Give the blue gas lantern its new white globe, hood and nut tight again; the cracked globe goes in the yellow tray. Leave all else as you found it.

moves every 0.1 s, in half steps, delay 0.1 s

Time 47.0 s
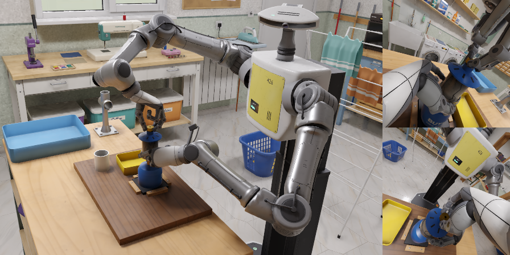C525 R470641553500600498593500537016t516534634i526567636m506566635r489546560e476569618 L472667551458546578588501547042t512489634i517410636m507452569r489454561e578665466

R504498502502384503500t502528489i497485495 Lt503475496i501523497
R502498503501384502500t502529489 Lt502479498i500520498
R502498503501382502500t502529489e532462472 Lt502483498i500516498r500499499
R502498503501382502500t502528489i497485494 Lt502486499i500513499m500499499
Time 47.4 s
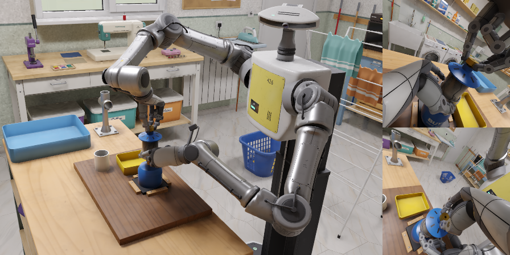C525 R471641553501600499536501593016t516534634i526567636m506567635r489547560e482565606 L472667551458546578588501547041t512489634i517411635m507452568r489454561e578665466

R501498502501384502500t502528489 Lt502488499i500511499
R500498503501384502500t502528489 Lt502489499
R500496503500384503500t502530488i497484494m500487494e510452537 Li500510499
R500496503498384501500t503532487i497483494
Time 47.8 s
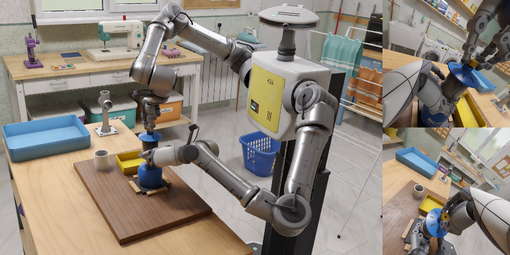C525 R471641553501600500465500594016t516534634i526567635m506567635r489547560e486556608 L472667551458546578588501547042t512489634i517410635m507451567r489453560e578665466

R500498503500384500500t503532487m500486494 Li499511500
R501498504500384500500t503532487e489476580
R501498504498386501500t503532487
R501498502498386501500t503531487m499487494 Li500513499
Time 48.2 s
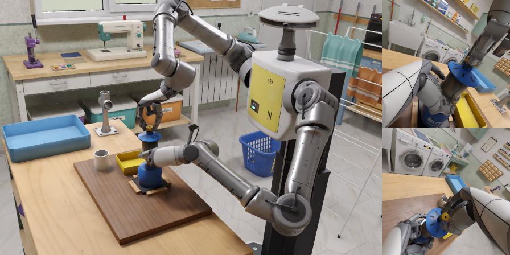C525 R471641553501600501404500527016t516534634i527566635m507567635r489547560e486548621 L472667551458546578588501547042t512488634i517409635m507451567r489453560e578665466

R500498503497386500500t503531488i496484494 Lt502486499i500516499
R500498503499386498500t503530488e471532617 Lt502485499i500517499
R501498504499398498500t503530488 L501500504i500515499
R501498502497420500500t503530488 Lt502487499i500514499
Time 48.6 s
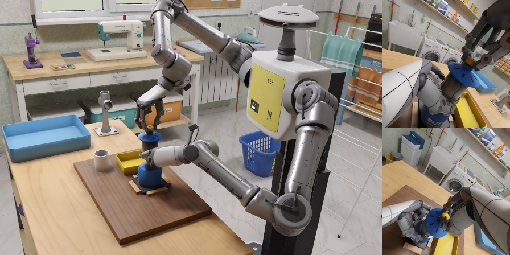C525 R471641553500600501415501447016t516534634i526566635m506566635r489547560e480550643 L472667551458546578588501547042t512489634i517410635m507451567r489453560e578665466

R500498500496450498500t503530488
R500498500498478497500t503531488 Li499513499
Rt503531488 Lt502488499i499512499
Rt503531488
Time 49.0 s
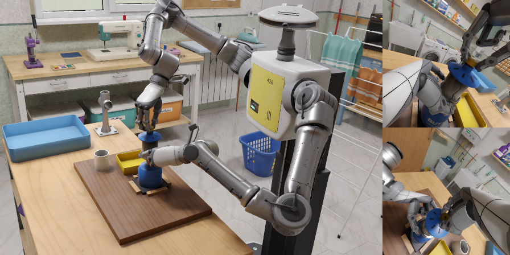C525 R471641553499600501443500418016t516534634i526566635m506566635r489547560e478556654 L472667551458546578588501547043t512489634i517410635m507451567r489453560e578665466

Rt503531488
R501498502500500500500t501516495i498492497m500493497
R501498502500498500500t500500499i500500501m500499500 Lt502489500i500511500
Rt500499500i500501500m500501500
R501498502500498500500
